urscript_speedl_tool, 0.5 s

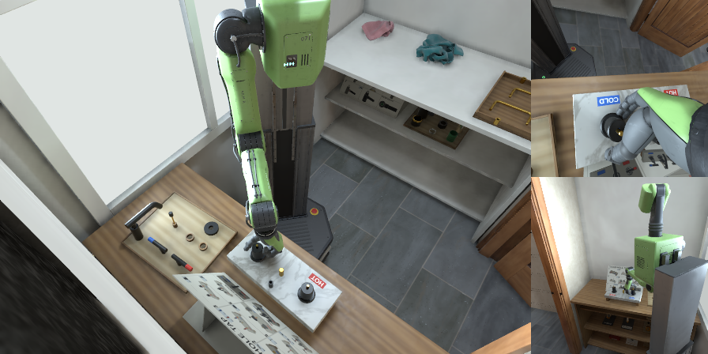R -58 1034 511, -56 83 -10, 82 56 10, 66, tips 15 6 124, 24 87 125, 6 87 125, -10 40 66. Camera 1160, -3 79 62, 100 3 0

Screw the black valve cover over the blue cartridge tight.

speedl(in_tool([0.005, -0.001, 0.002, -0.09, -1.06, -1.69]), a=5)
rq_move(108)
set_thumb([0.000, 0.011, 0.000])
set_index([0.000, -0.011, 0.000])
set_middle([0.000, -0.011, 0.000])
set_ring([0.000, 0.000, 0.000])
